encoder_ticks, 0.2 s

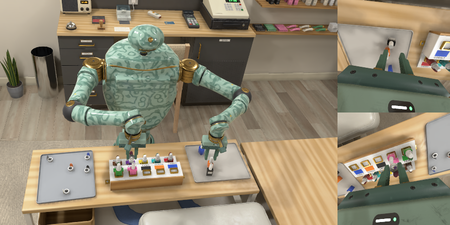R joints 93 20 -73 87 132 -131 -63, 524 -62 183, 0 0 -100, -7 -100 0, 22. L joints 89 56 -79 103 124 -116 77, 496 315 119, 0 -1 -100, -13 -99 1, 32. Torso joints 319. Base. Camera 1553 -163 1268, -76 18 -62, 15 98 9
3103,2277,1214,3037,3548,559,1328,22,3057,2684,1149,3218,3455,728,2928,32,319,0,0,2048

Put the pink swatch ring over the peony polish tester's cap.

3076,2268,1220,3036,3502,584,1335,0,3026,2699,1156,3218,3418,753,2893,32,319,0,0,2048
